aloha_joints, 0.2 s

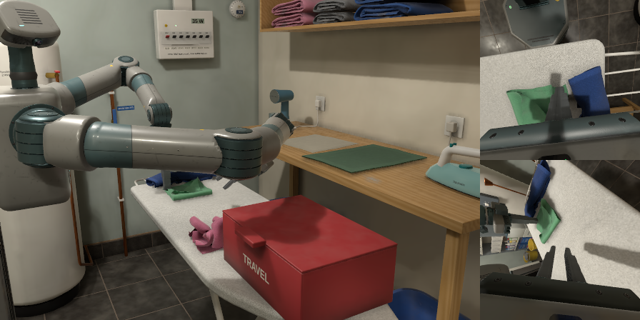R joints 86 38 -88 86 -49 80 9, 575 -96 963, -41 58 -70, 41 -57 -71, 24. L joints 110 36 -119 130 -91 65 -89, 466 151 894, 3 -3 -100, 0 100 -2, 0. Torso joints 664. Base. Camera 38 -1261 1369, 44 86 -25, 89 -46 -2
[1.915, 0.626, -2.081, 2.270, -1.587, 1.139, -1.561, 0.00, 1.498, 0.657, -1.532, 1.503, -0.854, 1.402, 0.150, 0.19, 0.664, 0.000, 0.000, 0.000]

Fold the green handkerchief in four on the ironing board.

[1.926, 0.629, -2.071, 2.267, -1.564, 1.144, -1.573, 0.00, 1.498, 0.657, -1.532, 1.503, -0.854, 1.402, 0.150, 0.19, 0.664, 0.000, 0.000, 0.001]
